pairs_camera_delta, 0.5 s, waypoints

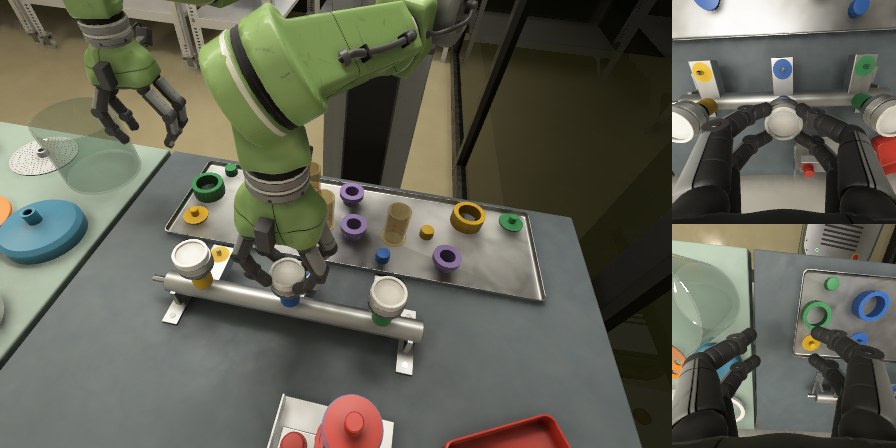R -312 -155 605, -4 65 76, 100 9 -3, 60, tips 18 -38 146, 18 38 146, -18 38 147, -18 -38 146. L -61 58 452, -5 65 76, 97 22 -13, 24, tips 19 20 146, 18 -21 146, -18 -21 146, -18 21 146. Base. Camera 518, 4 -65 -76

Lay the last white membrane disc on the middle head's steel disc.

R: position x=+1 y=+0 z=+0 rotation rx=+0.0 ry=-0.1 rz=+0.1 grip=+1 thumb thumb_x=+0 thumb_y=+0 thumb_z=+0 index index_x=+0 index_y=+0 index_z=+0 middle middle_x=+0 middle_y=+1 middle_z=+0 ring ring_x=+0 ring_y=-1 ring_z=+0 | L: position x=+0 y=+1 z=+1 rotation rx=+0.1 ry=+0.2 rz=-0.1 grip=+7 thumb thumb_x=+0 thumb_y=+4 thumb_z=+0 index index_x=+0 index_y=-3 index_z=+0 middle middle_x=+0 middle_y=-4 middle_z=+0 ring ring_x=+0 ring_y=+4 ring_z=+0 | base forward=+0 left=+0 turn_left=+0.1
